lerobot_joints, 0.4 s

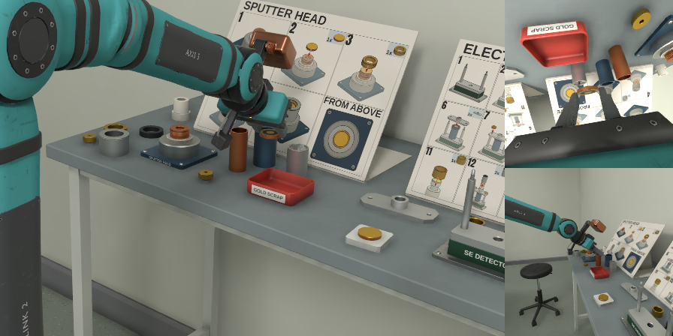R joints -21 -4 115 2 17 -2, 721 255 115, 72 29 -63, -37 93 0, 37. Camera -289 -718 600, 66 66 -37, 72 -69 5
{"j1.pos": -21.0, "j2.pos": -3.8, "j3.pos": 115.3, "j4.pos": 1.9, "j5.pos": 17.3, "j6.pos": -1.9, "grip.pos": 34}

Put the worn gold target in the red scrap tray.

{"j1.pos": -18.4, "j2.pos": -2.8, "j3.pos": 120.2, "j4.pos": -0.5, "j5.pos": 11.4, "j6.pos": 0.3, "grip.pos": 25}
